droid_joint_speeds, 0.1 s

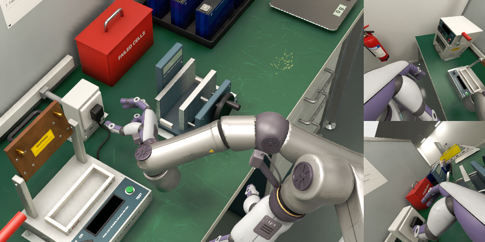R joints -19 63 59 72 -72 12, 768 -191 969, 96 -13 -25, -13 -99 4, 61, tips 16 13 136, 26 90 138, 5 90 137, -11 31 88. L joints -61 -3 103 -37 93 153, 336 124 1226, 42 -47 -78, -18 -88 44, 106, tips 17 12 136, 28 -115 137, 5 -116 138, -18 -116 134. Camera 200 662 2227, 25 -56 -79, -92 -39 -1

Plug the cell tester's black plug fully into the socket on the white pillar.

[0.00, 0.00, 0.00, 0.00, 0.00, 0.00, 0.43, 0.000, 0.000, 0.000, 0.000, 0.000, 0.000, 0.000, 0.000, 0.000, 0.000, 0.000, 0.000, 0.00, 0.00, 0.00, 0.00, 0.00, 0.00, 0.00, 0.000, 0.000, 0.000, 0.000, 0.000, 0.000, 0.000, 0.000, 0.000, 0.000, 0.000, 0.000]
